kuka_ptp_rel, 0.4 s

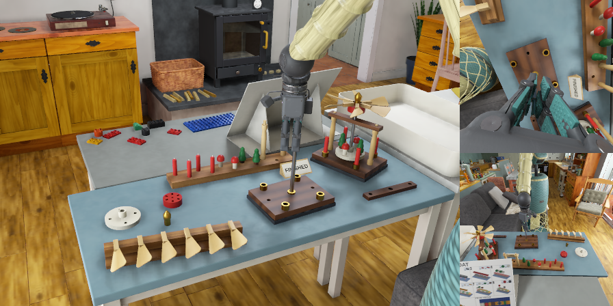R joints 154 -2 -22 110 15 -48 -59, 663 -393 187, 0 0 -100, 50 -87 0, 10. Torso joints 476. Base. Camera 126 570 705, 55 -71 -45, -79 -62 1

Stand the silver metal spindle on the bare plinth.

PTP_REL {A1 -0.03, A2 0.05, A3 0.05, A4 0.06, A5 0.01, A6 0.08, A7 0.01}
GRIP(25.7)
